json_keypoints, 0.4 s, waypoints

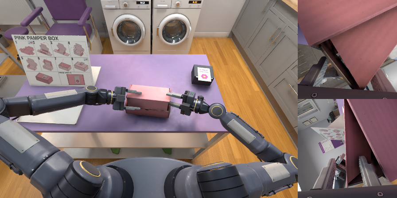R 445 -100 123, 42 89 -16, -37 0 -93, 40. L 437 52 116, 11 -93 -35, 84 -10 53, 68. Base. Head 0 55. Camera 45 0 692, 57 0 -82, 0 -100 0
{"right": {"points": [394.7, -207.4, 143.1, 455.8, -100.2, 151.1, 433.5, -100.0, 95.6]}, "left": {"points": [423.7, 163.5, 158.1, 474.2, 47.6, 138.9, 399.9, 56.5, 92.2]}, "base": [0.0, 0.0, 0.000], "head": [-0.001, 0.960]}

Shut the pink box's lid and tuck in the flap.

{"right": {"points": [363.7, -257.6, 172.3, 424.6, -150.3, 180.4, 402.2, -150.0, 124.9]}, "left": {"points": [421.9, 172.6, 141.2, 469.5, 57.1, 113.8, 390.0, 67.1, 76.3]}, "head": [0.001, 0.958]}
